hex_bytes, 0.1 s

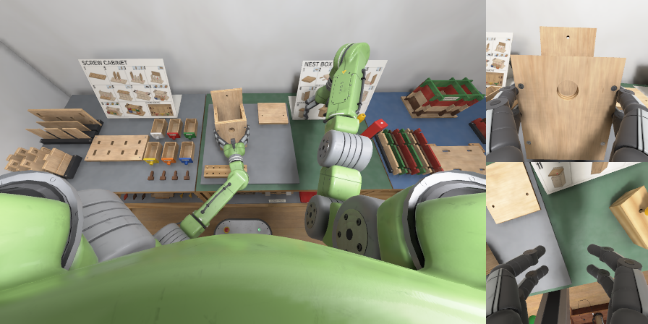R 326 568 490, -1 100 0, 97 1 -25, 64, tips 18 -40 146, 18 40 146, -18 40 146, -18 -39 146. L -53 633 451, -14 12 98, 99 0 14, 126, tips 18 76 144, 18 -74 145, -18 -74 145, -18 75 144. Base. Head 0 65. Camera 781, 0 91 42, 100 0 0

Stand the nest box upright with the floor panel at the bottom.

8008008008008008007DC8008008008008008008008008008008008007CE8057E07FF84D80F0E0800800800800800800800800800800800800800800800800800
